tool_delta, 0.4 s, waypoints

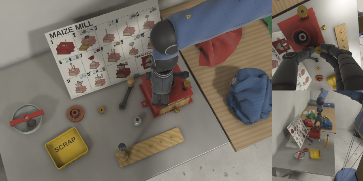R 70 1072 450, -1 100 -1, -2 -1 -100, 14, tips 0 -19 176, 15 17 177, -15 17 177. Base. Camera 1213, -1 92 40, 100 1 0

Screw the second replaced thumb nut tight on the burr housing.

R501501500501500588486t500511496i500493498m500492498 B500500500
